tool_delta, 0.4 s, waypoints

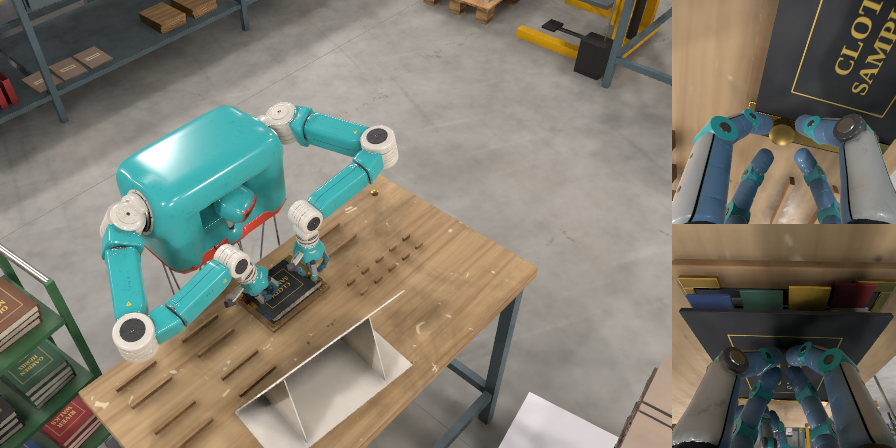R -246 1438 1184, 30 91 28, -6 -27 96, 9, tips 0 -11 123, 12 0 123, 0 11 123, -12 0 123. L -129 1429 1249, 0 100 1, -96 1 -29, 30, tips 0 22 123, 22 0 123, 0 -22 123, -22 0 123. Base. Camera 1494, -3 71 71, 100 4 0

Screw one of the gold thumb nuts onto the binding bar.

R502499504500500500504t500496502i506500502m500500501r500500500 L501500500500500391501t500499500i500500500m500500500r500500500
